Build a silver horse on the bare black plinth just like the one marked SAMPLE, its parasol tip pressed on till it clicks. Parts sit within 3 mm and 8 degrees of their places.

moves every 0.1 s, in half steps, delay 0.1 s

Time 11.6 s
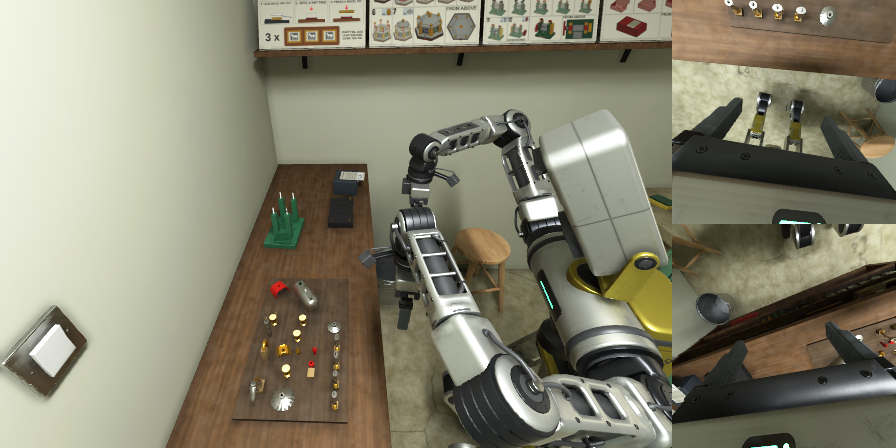C537 R551644437500600500482500402110e617590466 L530646360500600500518500598110e542602290

hold
L501500494
L501500485
L501500467
L502500445
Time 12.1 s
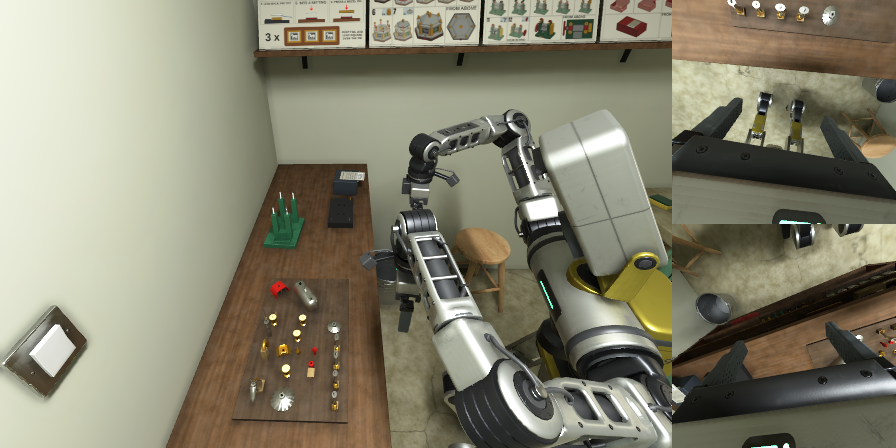C537 R551644437500600500482500402110e617590466 L530646358500600500518500598110e542602289

L503500430
L504500424
L503500430
L502498441e521506448
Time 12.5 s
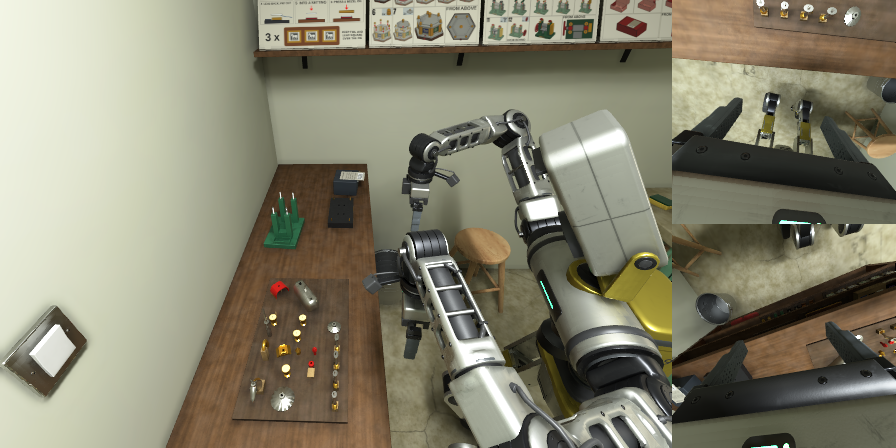C537 R551644437500600500482500402110e617590466 L531646343500600501518499598110e545604275

L501498458
L502500474
L502502487
L500500496
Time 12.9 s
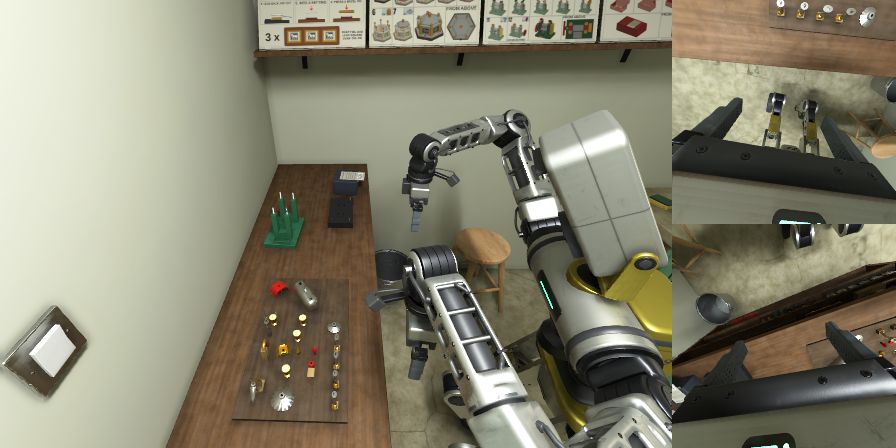C537 R551644437500600500482500402110e617590466 L531646334500600501518500598110e548606266

hold
hold
hold
R500496500 L500496500
R500486500e500484500 L500486500e500484500
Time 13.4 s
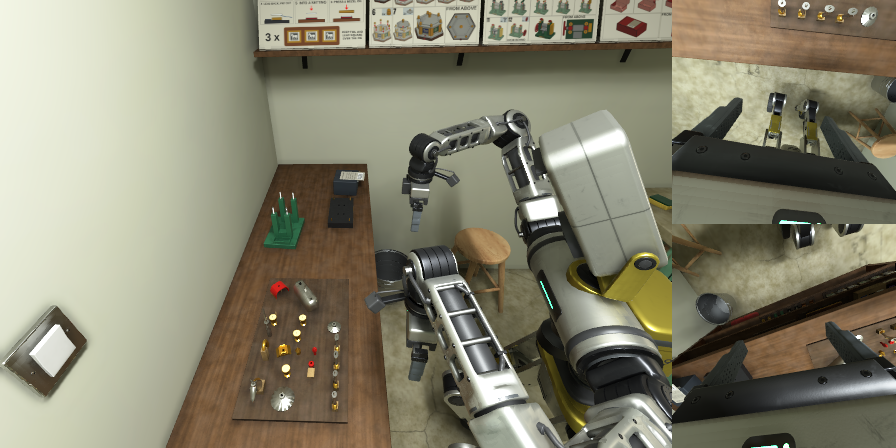C537 R551644437500600500482500402110e617590466 L531646334500600500518500598110e548606266

R500470500e500468500 L500472500e500468500
R500460500e500460500 L500460500e500458500
R500450500e501458498 L500450500e502456501
R500450500e501458498 L500450500e501458503
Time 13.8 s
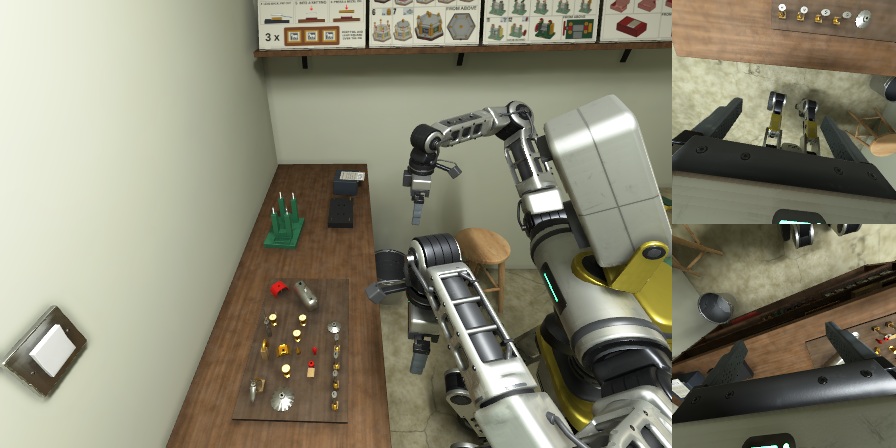C537 R551636437500600500482500402110e617584466 L531639334500600500518500598110e549600266

R500458500e500460500 L500458500e500460500
R500462500e500460500 L500462500e500460500
R500462500e500460500 L500462500e500462500
R500462500e500462500 L500462500e500462500
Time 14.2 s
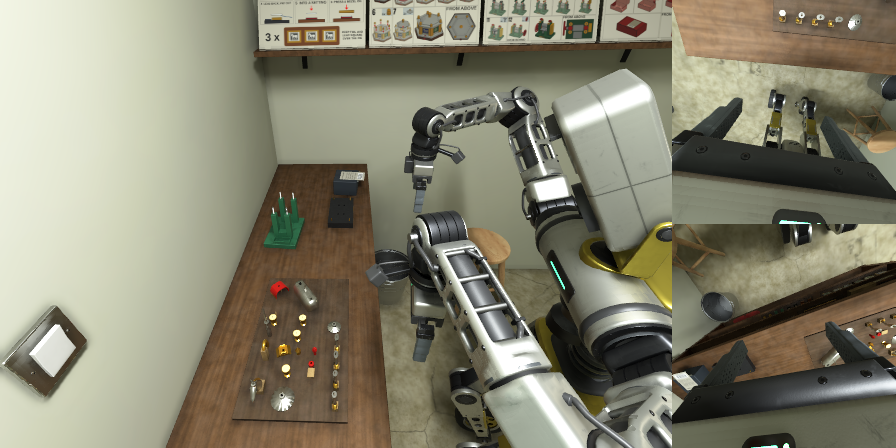C537 R551627437500600500482500402110e617575466 L531629334500600500518500598110e549591266

R500462500e500462500 L500462500e500462500
R500462500e500462500 L500462500e500462500
R500464500e500462500 L500464500e500462500
R500464500e500462500 L500464500e500462500
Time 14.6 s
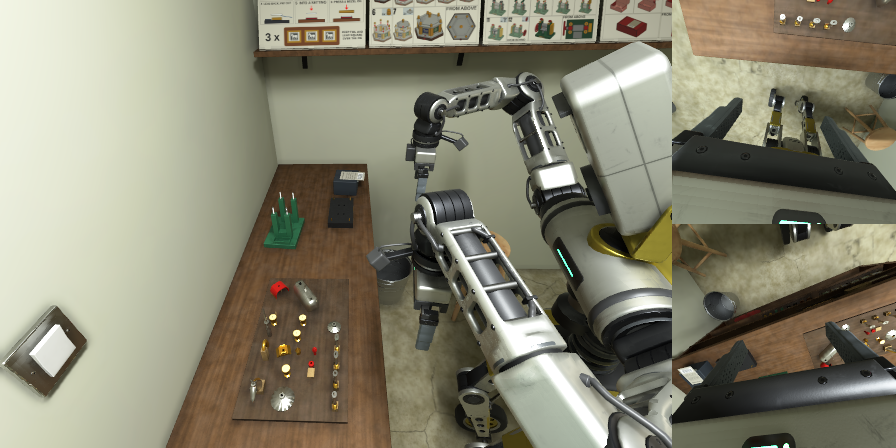C537 R551618437500600500482500402110e617566466 L531620334500600500518500598110e549582266

R500468500e499464502 L500468500e498464499
R500480500e498472504 L500480500e498472499
hold
hold
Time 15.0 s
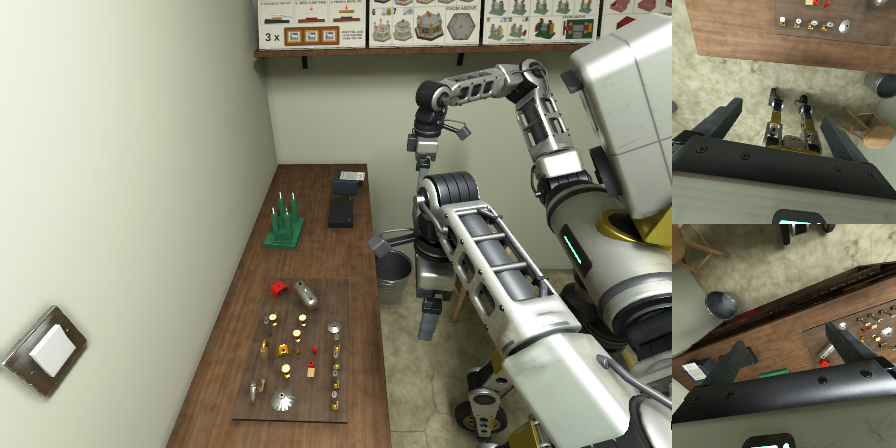C537 R551612437500600500482500402110e617558466 L531615334500600500518500598110e549575266

hold
hold
hold
B500500499
B502500493
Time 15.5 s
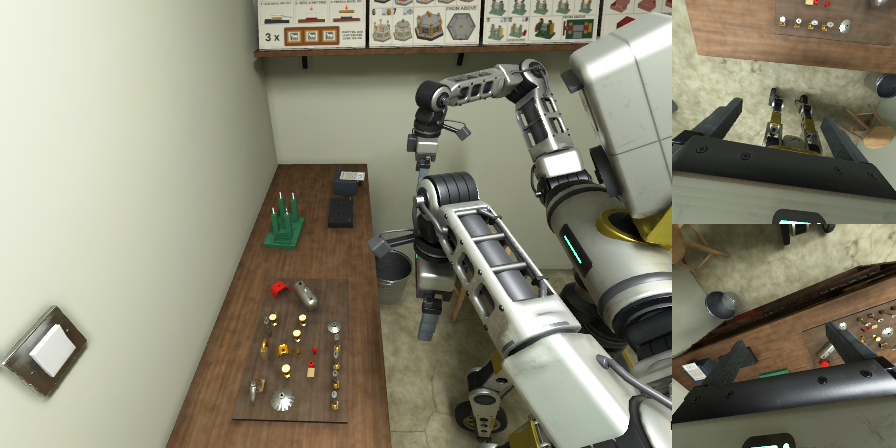C537 R551613437500600500482500402110e617558466 L531615334500600500518500598110e549574266

B505500483
B509500473
L498500504 B512500465
B514499456
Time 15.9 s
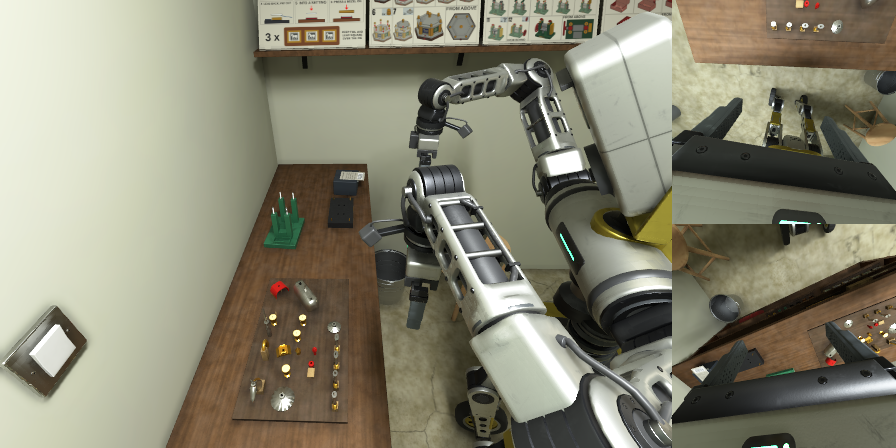C537 R554612442500600500476500403110e621558467 L528615341500600500524500597110e542574270

R502500501 B517499448
B519499441
B521499435
B522499430
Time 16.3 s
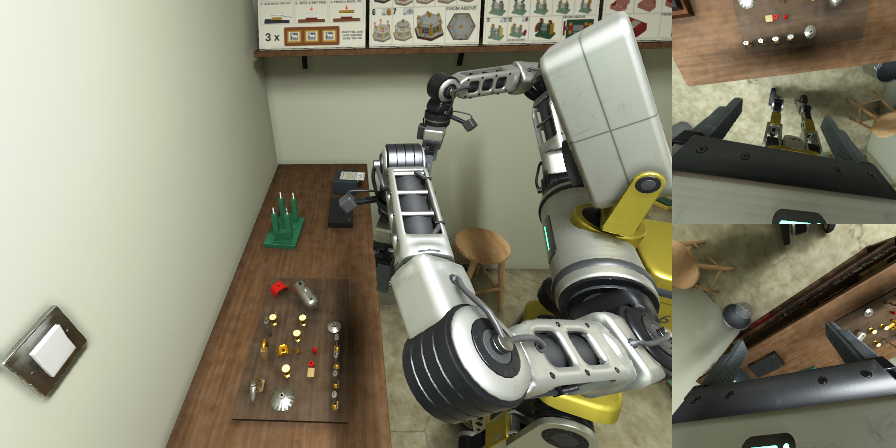C537 R563612456500600500460500408110e632559469 L520615361500600500540500592110e524574287

B523498426
B524498424
L501500503 B525498422
B526498421
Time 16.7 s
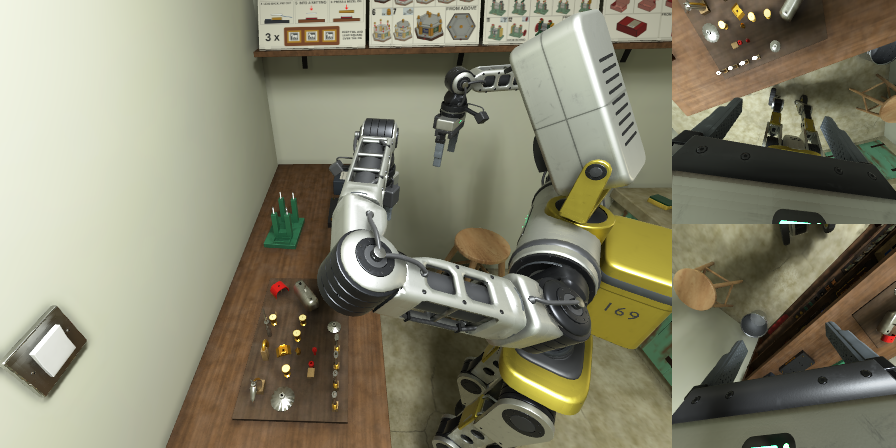C537 R579612472500600500440500420110e649559469 L515615389500600500560500580110e502574316

R502500501 B525498422
B524498424
B523499427
B522499431
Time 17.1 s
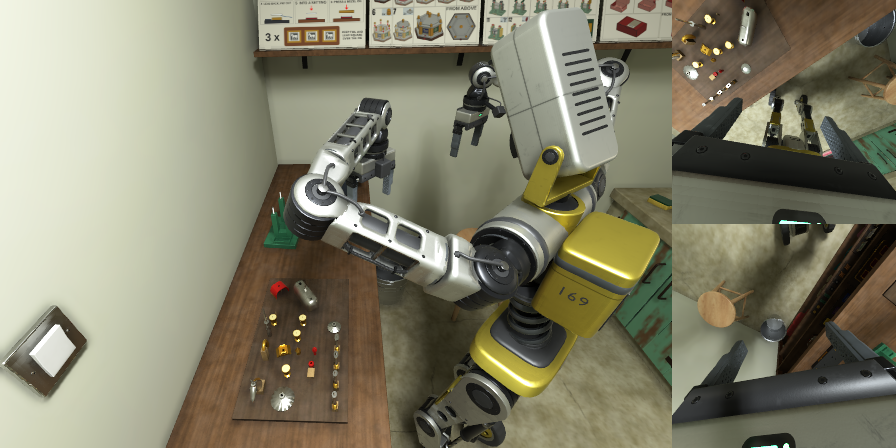C537 R599613484500600500423500437110e666559465 L517615419500600500577500564110e487574351

R498500499 B520499437
B518499443
B516499450
L499500497 B514499458
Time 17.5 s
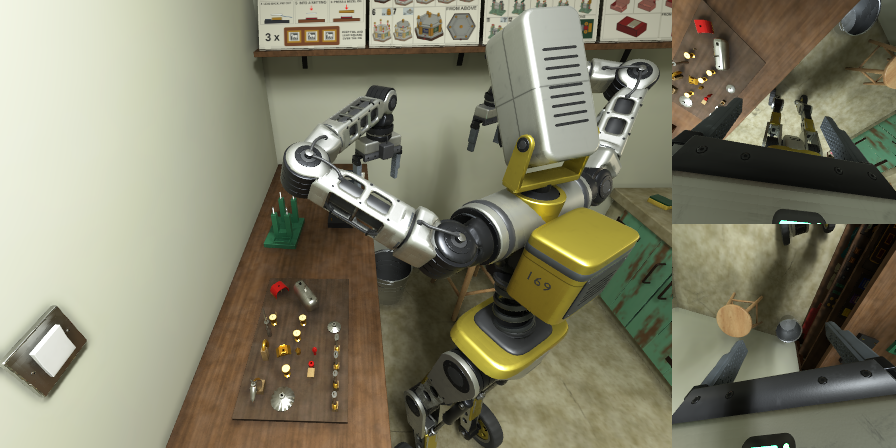C537 R616613490500600500412500452110e679559458 L523615442500600500588500548110e481574382

B511500467
R498500499 B507500476
R498498499 L499498497 B504500486
R498498499
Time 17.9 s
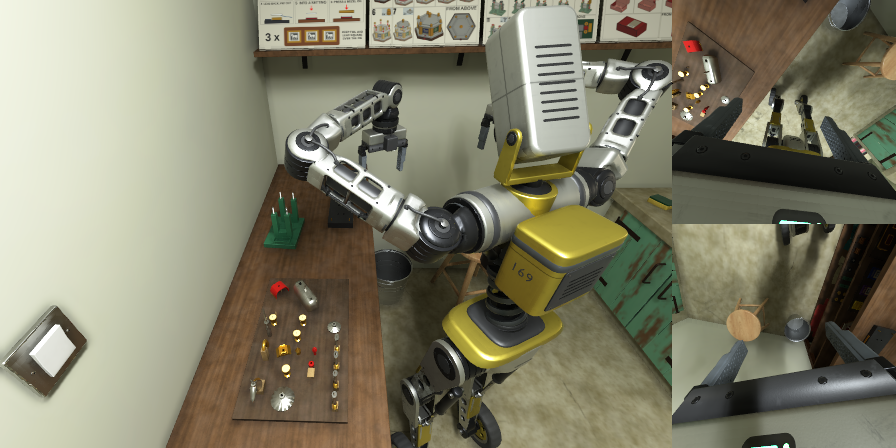C537 R624613492500600500408500461110e685559453 L528615453500600500592500540110e480574399

B500500503
B500500510
B500500516
B500500523
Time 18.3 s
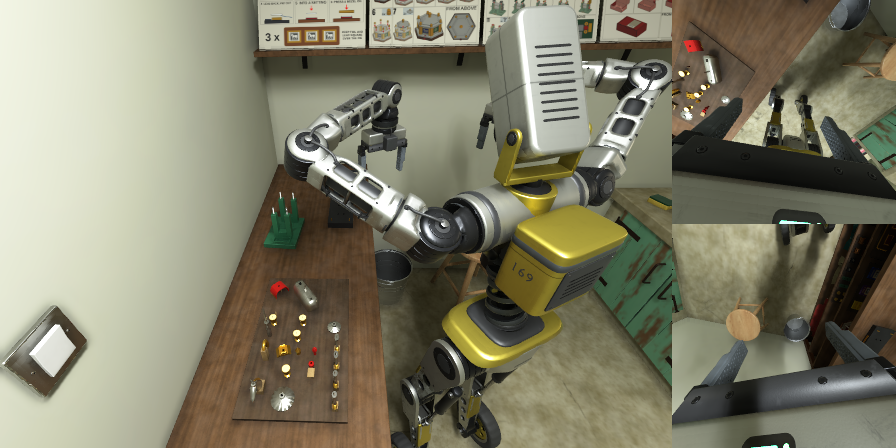C537 R622612492500600500409500459110e684558454 L526615451500600500591500541110e480574399

L498500499 B500500529
R498500499 B500500535
R497500501 B500500540
B500500546
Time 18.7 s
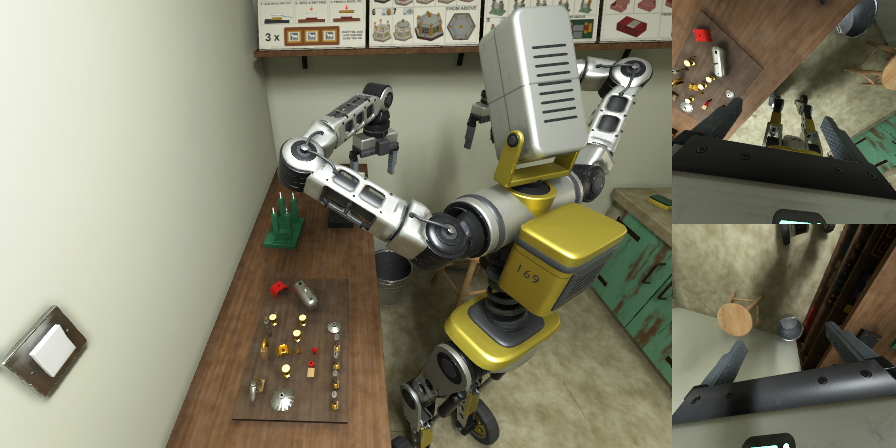C537 R611613494500600500413500451110e677558461 L520615444500600500587500550110e478574388

B500500551
B500500556
L499500497 B500500561
B500500565
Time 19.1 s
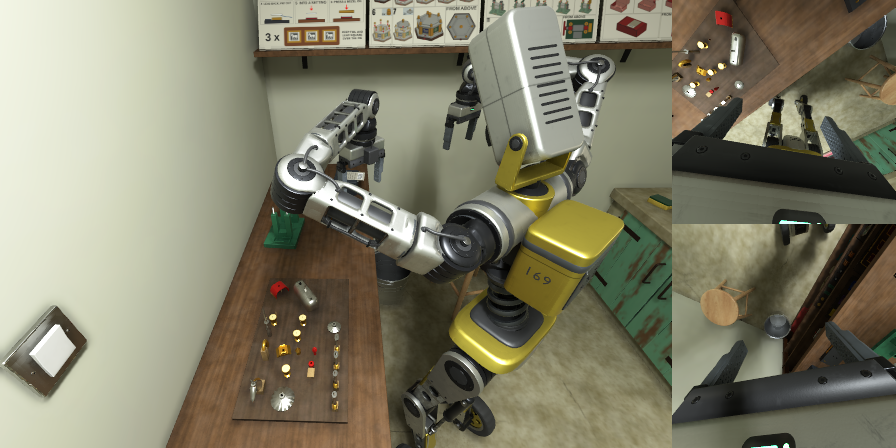C537 R592613495500600500422500437110e663558473 L510615430500600500578500563110e478574370

R498500499 B500500569
B500500572
B500500575
B500500577
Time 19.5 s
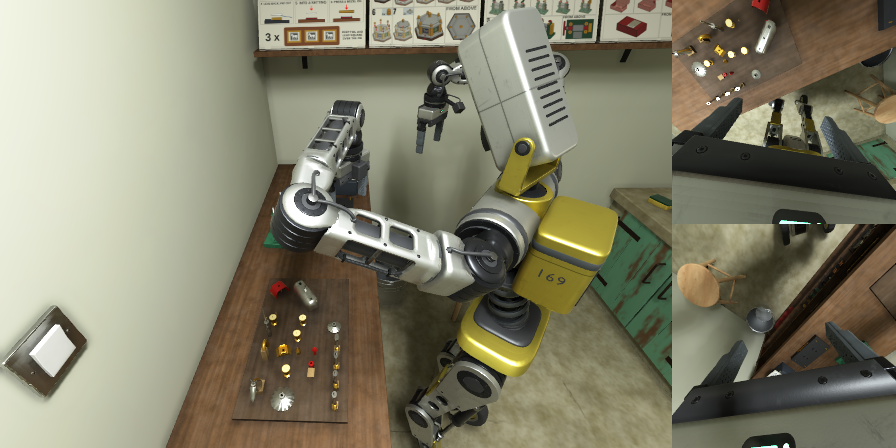C537 R566613491500600500438500422110e642558485 L501615410500600500562500578110e483574345

B500500580
B500500581
B500500582
B500500583
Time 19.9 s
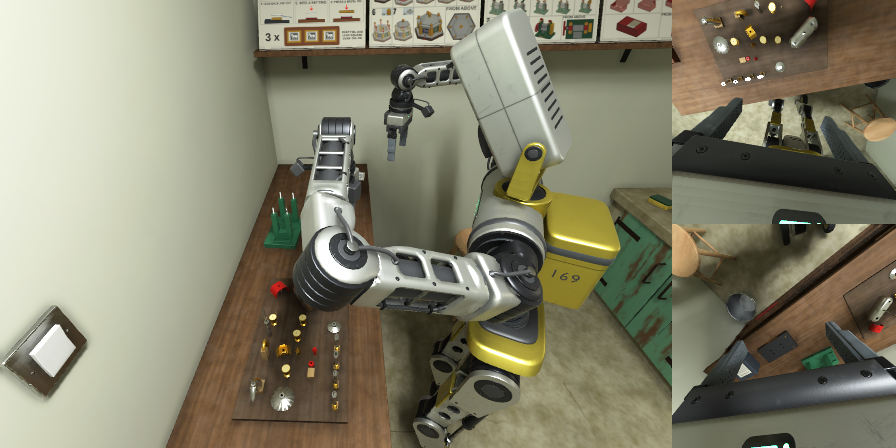C537 R540613480500600500459500409110e614558493 L496615385500600500541500591110e495574318

B500500583
B500500582
B500500581
B500500580
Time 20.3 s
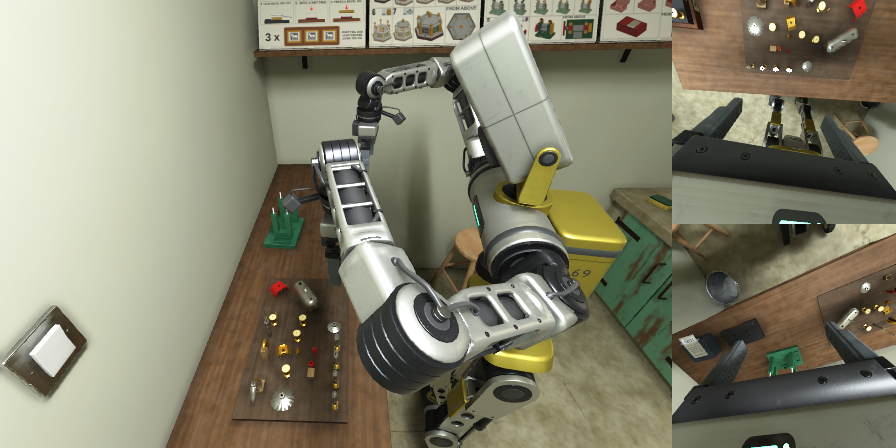C537 R516613462500600500483500401110e585558493 L497615360500600500516500599110e513574294

B500500578
B500500576
B500500573
B500500569
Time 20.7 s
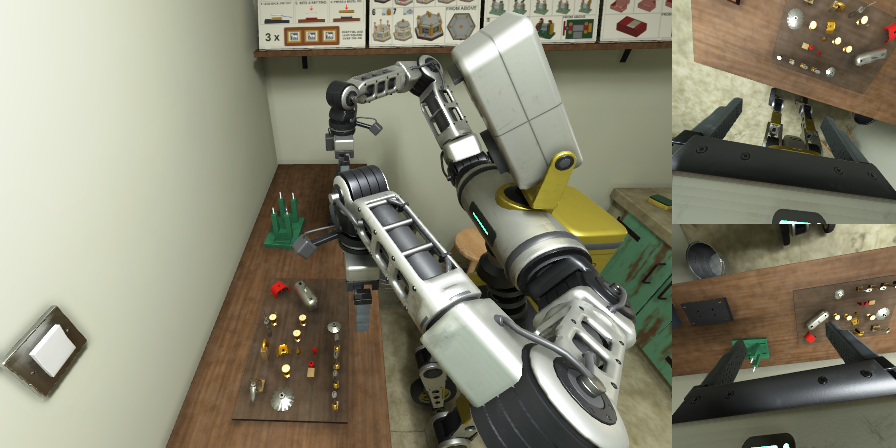C537 R498613441500600500507500400110e557558487 L505615336500600500492500600110e536574276

B500500566
B500500562
B500500557
B500500552
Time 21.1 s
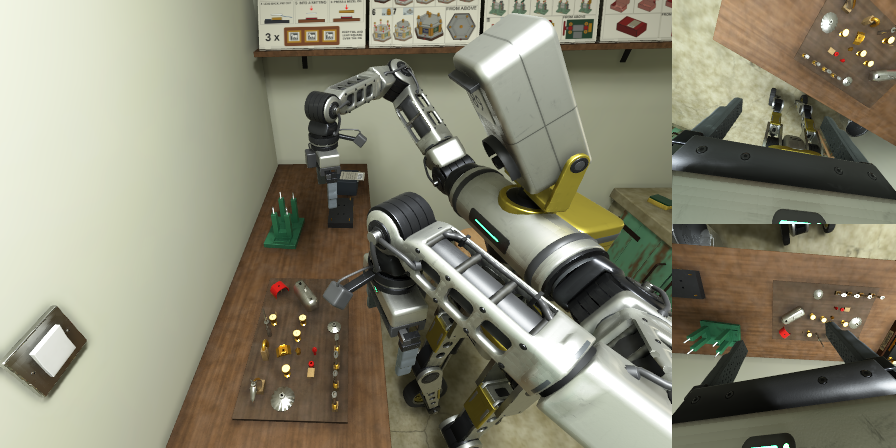C537 R488613420500600500527500404110e536558477 L515615319500600500472500596110e559574266

L499500502 B500500547
R501500503 B500500541
B500500535
B500500529
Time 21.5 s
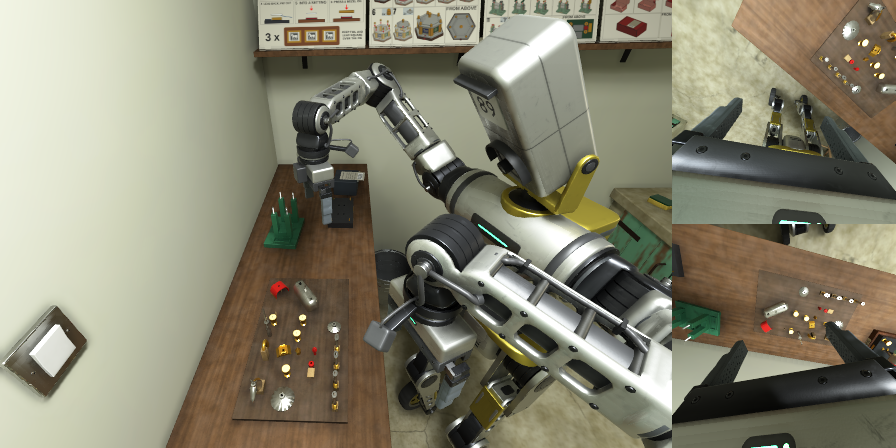C537 R483613404500600500540500408110e522558467 L524615308500600500459500591110e576574262

B500500524
B500500518
L499500502 B500500511
R499500502
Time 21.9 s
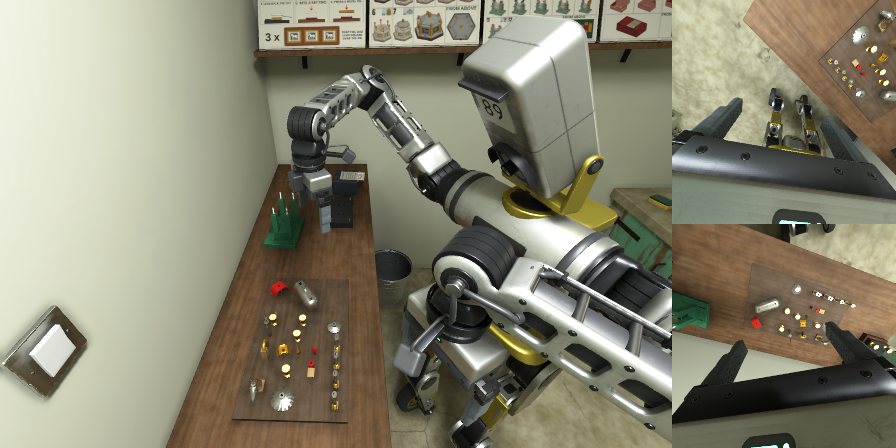C537 R482613397500600500546500411110e516558461 L529615304500600500453500588110e585574260

hold
hold
hold
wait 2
R498500504500504500500
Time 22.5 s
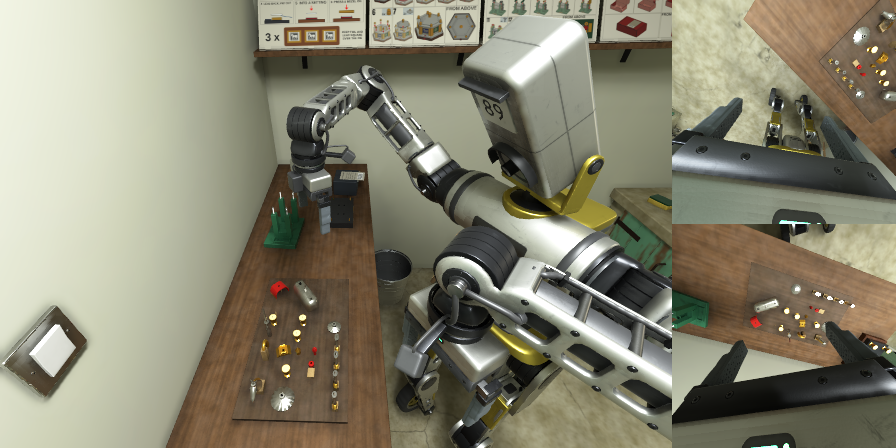C537 R481613397500600500547500412110e515558460 L529615304500600500453500588110e585574261

R496500509499508502500
R492500516499514502500
R489502522499522502500
R487502527498528504500
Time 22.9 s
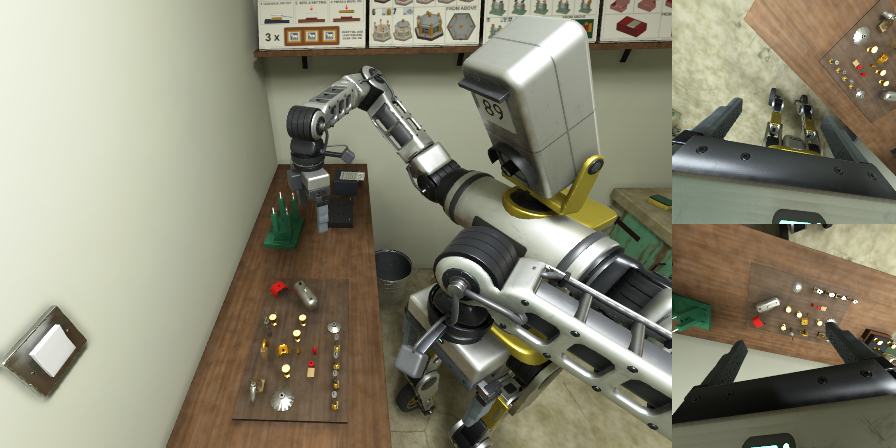C537 R481613398499600500541500409110e516559462 L529615304500600500453500588110e585574261

R486504533498534504500
R483504539498540504500
R482506545498546504500e520510528
R483510548496550505500e523512531
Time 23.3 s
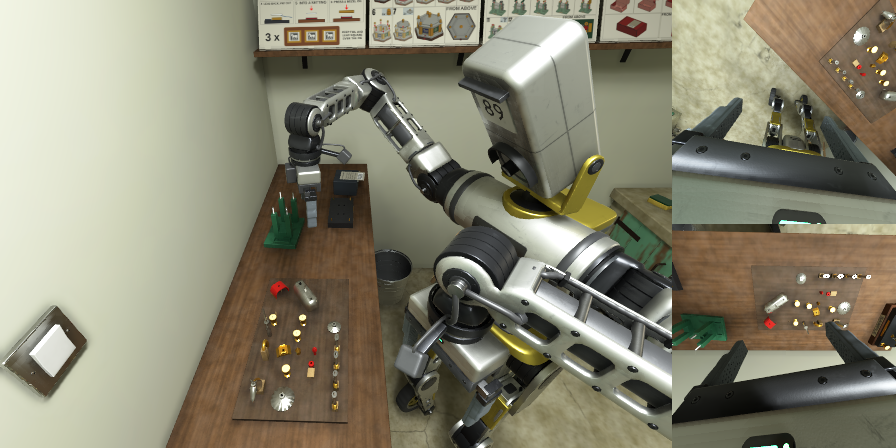C537 R477613406496600499516499401110e518561467 L529615304500600500453500588110e585574260

R484514550494554504500
R483518552495558502500
R485522553493562501500
R489526550491566500500
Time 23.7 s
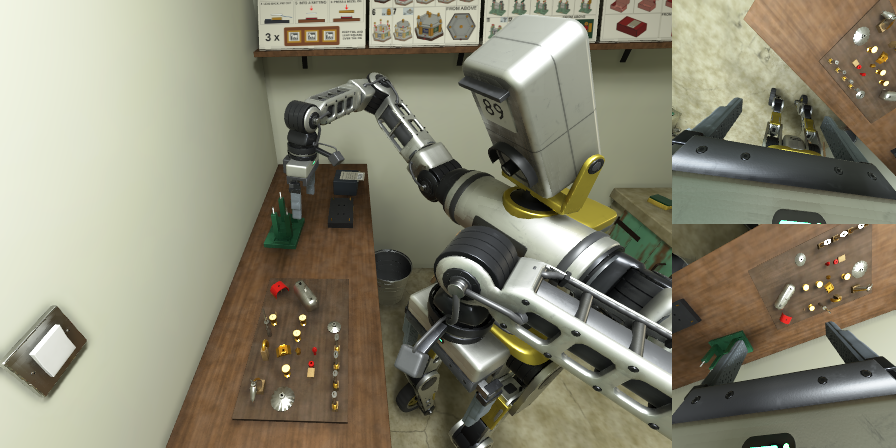C537 R474616417493600497475495403110e523566475 L529615304500600500453500588110e585574260

R491534547492568498500
R492540543491568496500
R494544535489568495500
R496548527489568495500e508548524
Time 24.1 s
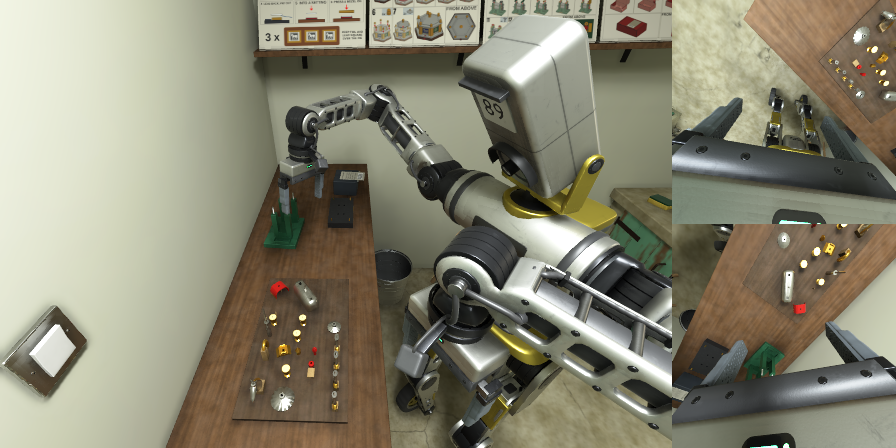C537 R472624428492599493430490429110e526576482 L529615304500600500453500588110e585574260

R496552518488568492500e502552519
R499554506489568490500e496554513
R500556496490566488500e489556508
R501558485490564488500e485560504
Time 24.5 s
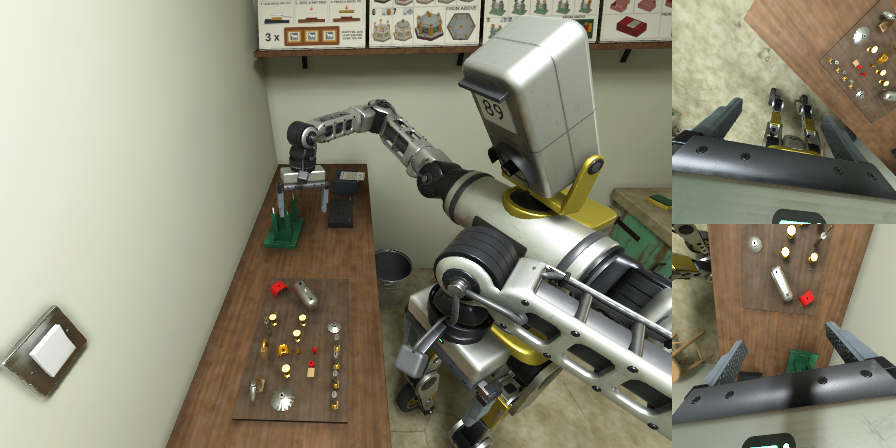C537 R471635432493599488404490475110e527587487 L529615304500600500453500588110e585574260

R501556476492562489500e480560499
R502552465493558488500e477554493
R501550456495556488500e471550486
R503546448496554489500e467546481 Le500502500
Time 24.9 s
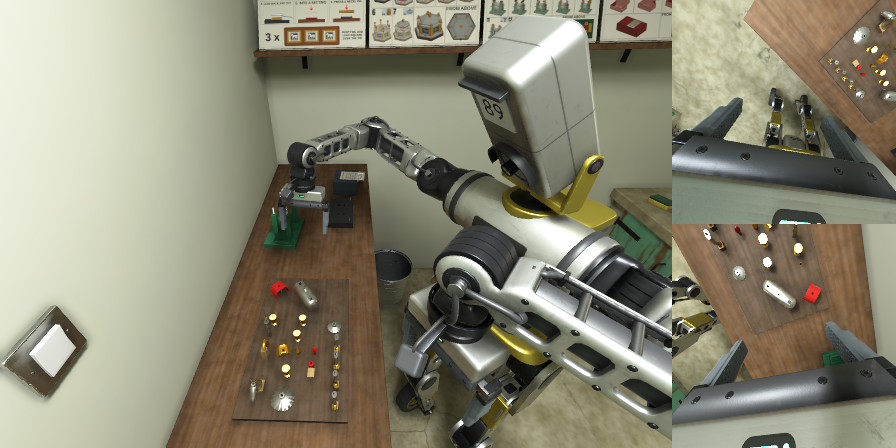C537 R471647426496599484403499523110e523600487 L529615304500600500453500588110e585574261

R501538443497550492500e464538478
R500534436498550495500e460534472
R505530436498546495500e460526467
R504522437499544497500e461518465
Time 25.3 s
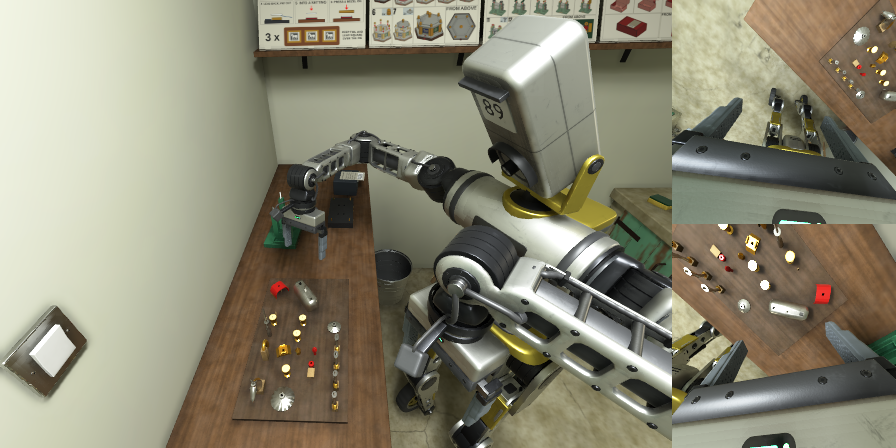C537 R471657414495599484419506558110e515609481 L529615304500600500453500588110e585575260

R503518439500542500500e459512460
R504514442502538501500e461506461
R504508446501536503500e464502460
R502504450502534505500e467494464
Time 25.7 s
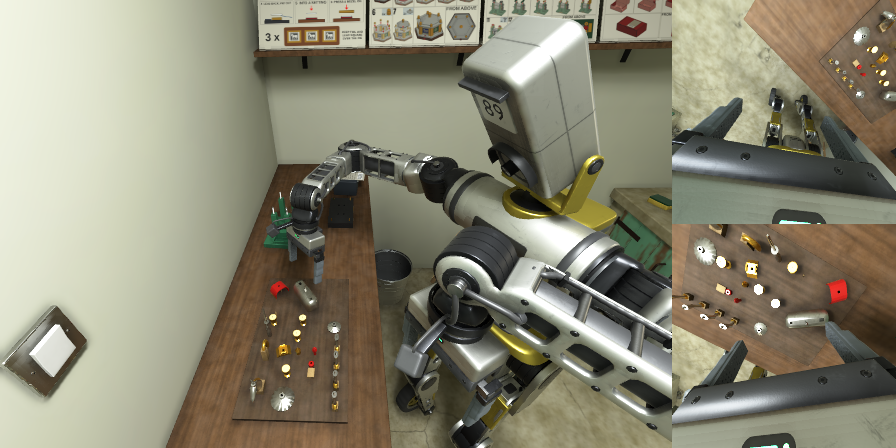C537 R472661400492599486441506581110e506612473 L529615304500600500453500588110e585575260

R502504454501532507500e469490463
R501500458500530509500e472482466
R500498464500526509500e475480465
R499496470501524512500e478484467
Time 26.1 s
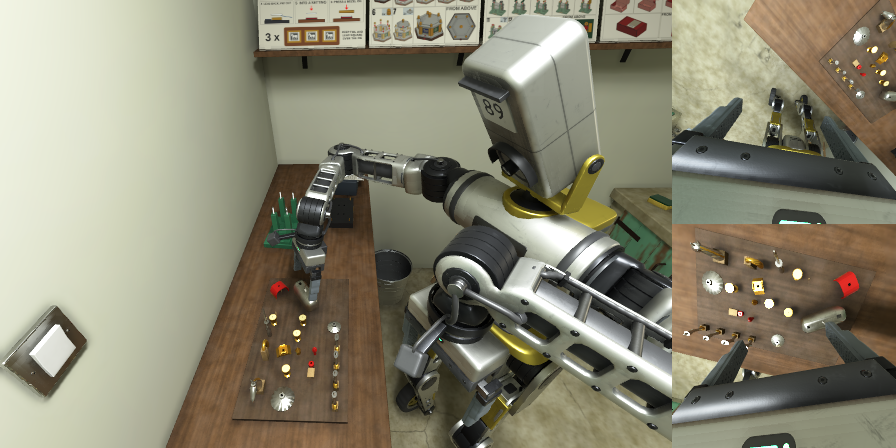C537 R472662390483598490463503593110e499610465 L529615304500600500453500588110e585575260

R499496475499524511500e482484469
R498496477499522511500e484482474
R496496480500518509500e485480477
R496496485498514508500e489484481
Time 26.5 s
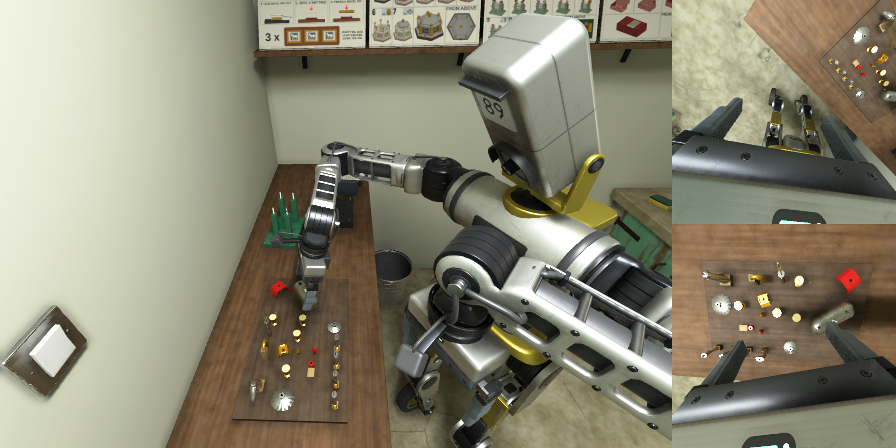C537 R472661384474596494480500598110e495606458 L529615304500600500453500588110e585574260

R496496489498512508500e494488486
R497496492499510506500e495488488
R498498495500508504500
R500498496500506504500
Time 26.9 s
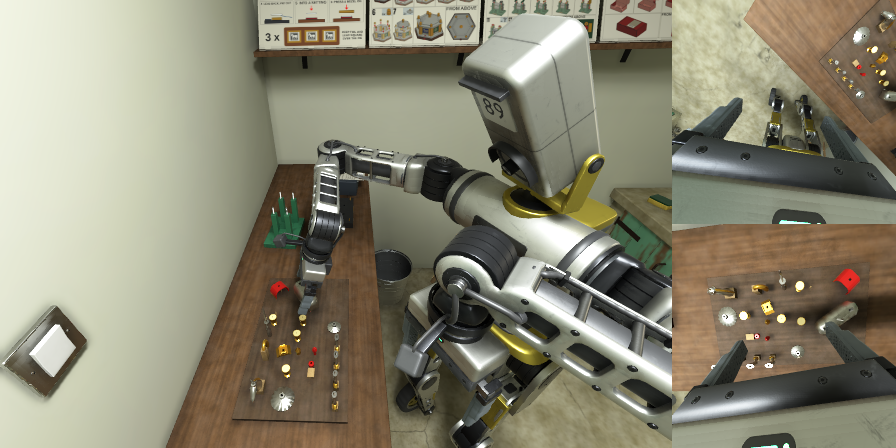C537 R471660381468595497490500599110e493603455 L529615304500600500453500588110e585574260

R499498497
hold
R500500500
hold
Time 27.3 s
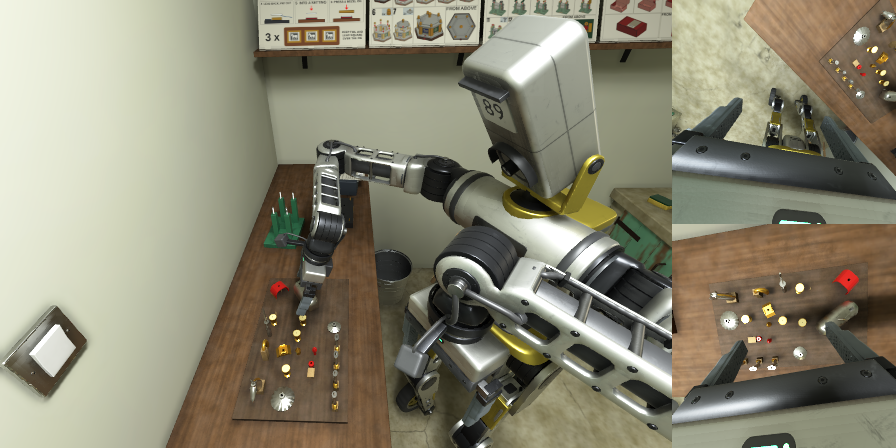C537 R471660380466594498492500600110e492602454 L529615304500600500453500588110e585575260

hold
R496508498500500500460
R493522496500500500460e497500492
R489548495500500500460
R484572492498500499468
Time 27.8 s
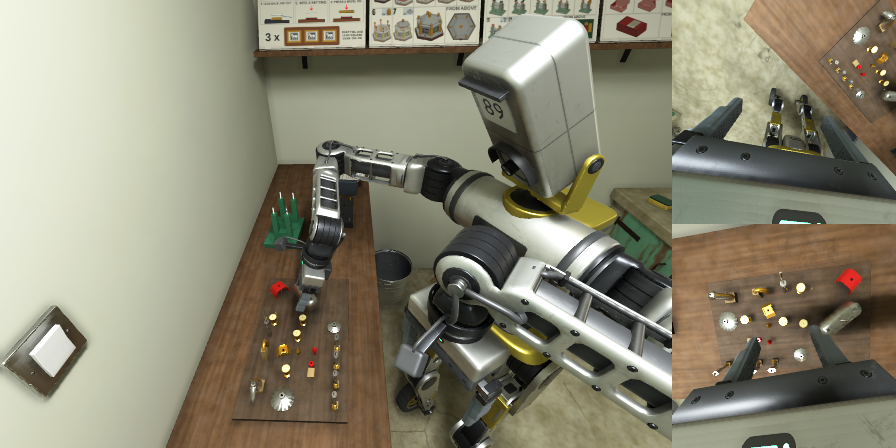C537 R470663380466594498492500600055e492603453 L529615304500600500453500588110e585574260

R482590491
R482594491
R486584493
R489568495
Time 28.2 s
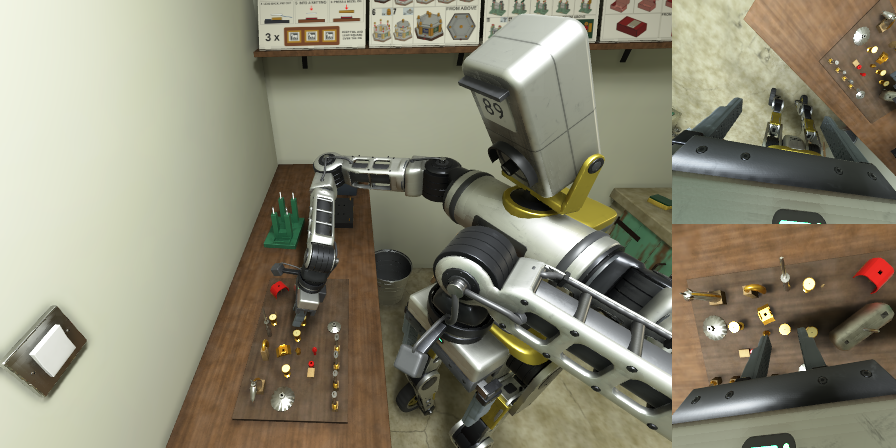C537 R466683378466594497492500600038e491610449 L529615304500600500453500588110e585574260

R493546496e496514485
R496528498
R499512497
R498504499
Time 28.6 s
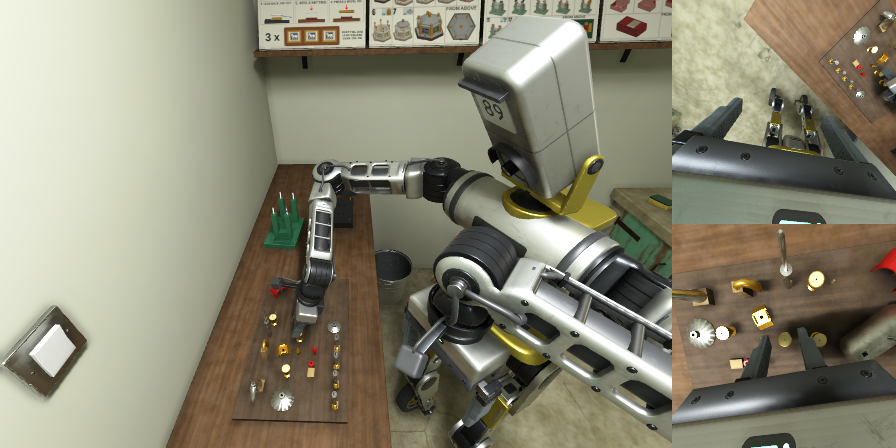C537 R464692377466594497492500600038e490614446 L529615304500600500453500588110e585575260

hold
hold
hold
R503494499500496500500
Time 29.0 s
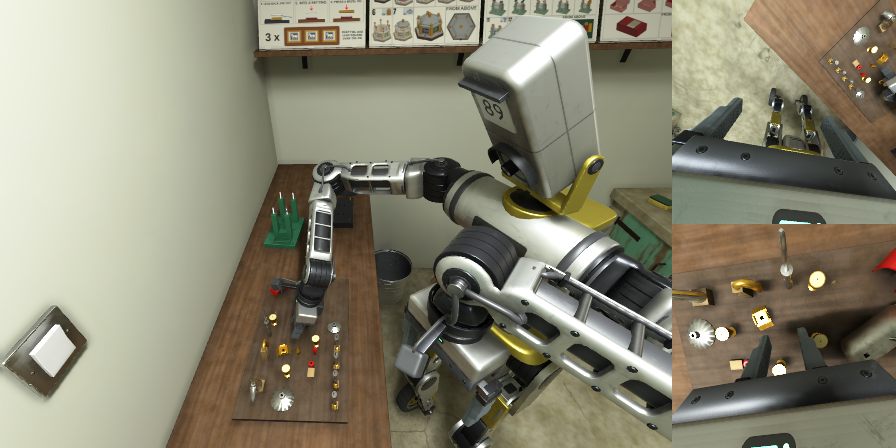C537 R464692377466594497492500600038e490615446 L529615304500600500453500588110e585575260

R505488498500490500500
R511486496500482500500
R514488494500474500500
R516492495500470500500
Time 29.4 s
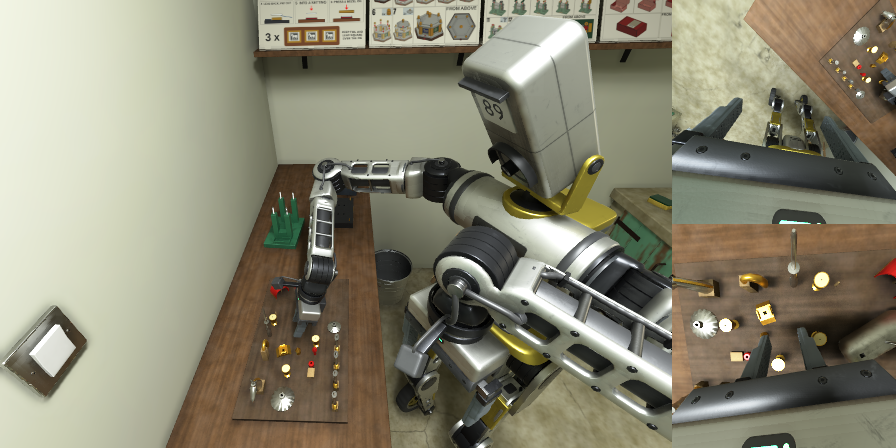C537 R466690377467594493482501598038e490614447 L529615304500600500453500588110e585575260

R519496494500466500500
R520498492500466500500
R520500492500466500500
R521502494500466500500
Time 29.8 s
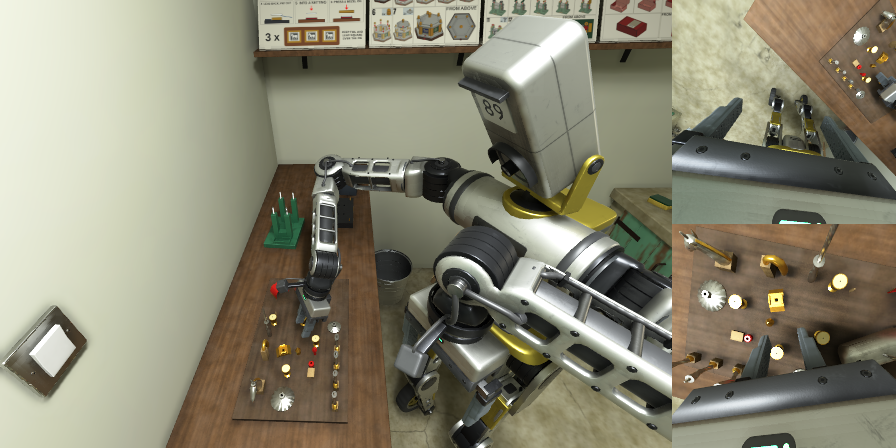C537 R470689375469594485458500591038e491613450 L529615304500600500453500588110e585575260

R521504494500466500500
R521504494500466500500
R519506494501468498500e501494503
R517508493501472498500e499492502
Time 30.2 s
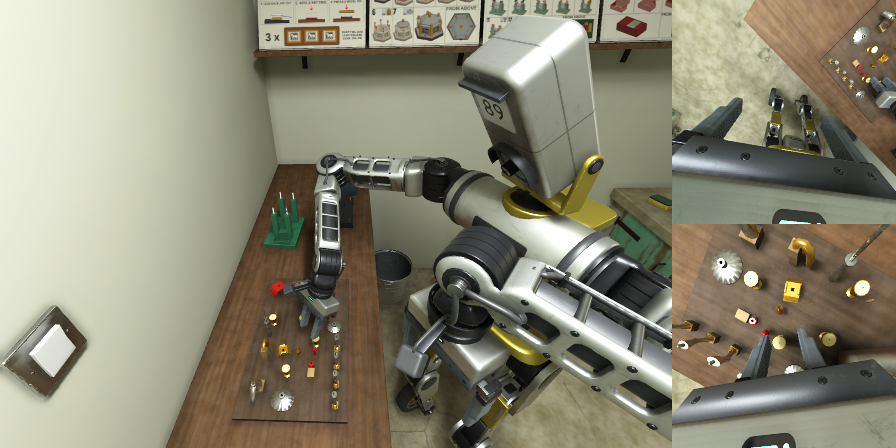C537 R474690374474594478435500576038e493612453 L529615304500600500453500588110e585575260

R514508494500476500500
R511508496500484500500
R506508501500492500500
hold
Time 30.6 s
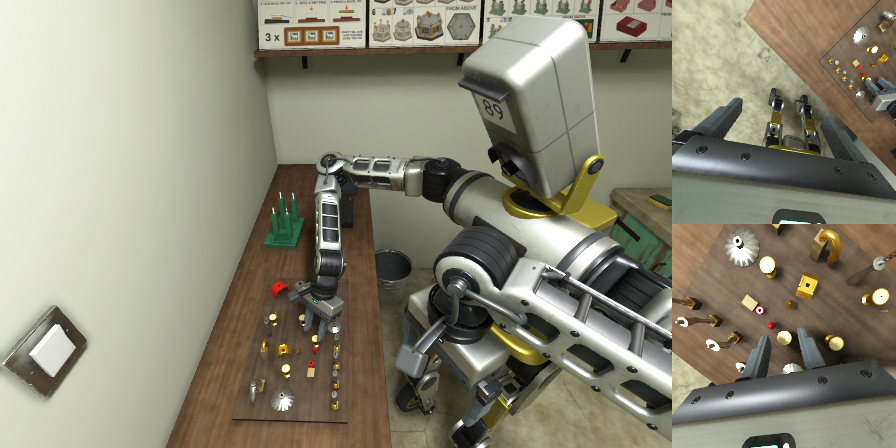C537 R477691373478594475424500565038e493612453 L529615304500600500453500588110e585575260

hold
hold
R501508498500500500497
R501518498
R501528498
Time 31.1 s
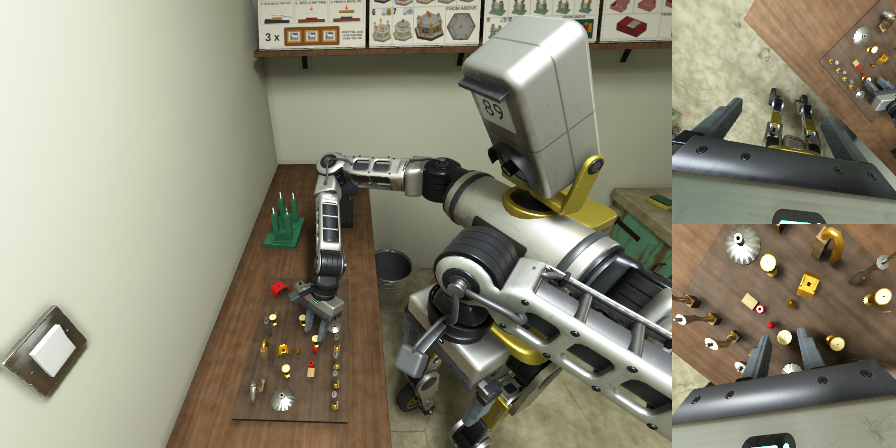C537 R477692373478594474424500565035e493612453 L529615304500600500453500588110e585575260

R500532500
R500526500
R500516500
hold
